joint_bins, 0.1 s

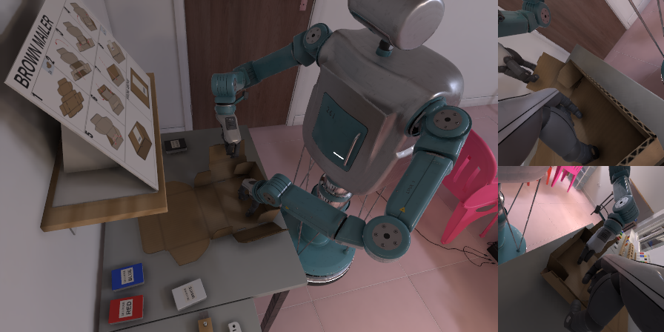R joints 45 39 -36 115 68 -90 -34, 438 -169 109, 8 -18 -98, 12 98 -17, 21, tips 17 22 107, 17 73 107, 6 43 74. L joints 67 28 -85 97 70 -44 -36, 455 1 17, 26 -3 -97, 12 99 0, 38, tips 13 -10 124, 14 -81 125, 6 -43 73. Torso joints 279. Base. Camera 776 473 822, -38 -56 -73, -87 48 9

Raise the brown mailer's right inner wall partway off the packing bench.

122 137 137 129 138 133 120 60 128 127 127 128 128 128 128 128 128 128 128 128 128 128 128 128 112 128 128 128 128 128 128 128 128 128 128 128 128 128
